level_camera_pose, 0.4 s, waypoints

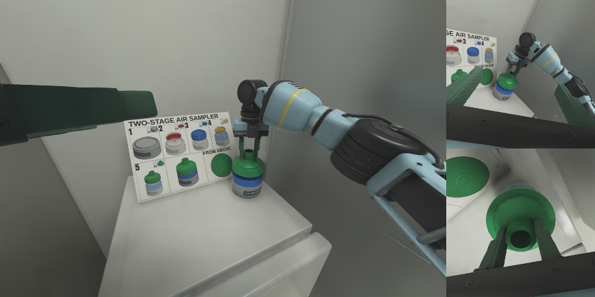R 91 238 478, 1 100 0, 100 -1 4, 40. L -119 31 149, 48 7 88, 86 -22 -45, 110. Base. Camera 1246, 0 41 91, 100 0 0
R523560370501600500600499504040 L470508287548507588586478455110 B500500500

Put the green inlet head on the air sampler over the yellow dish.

R523562370501600500600499504037
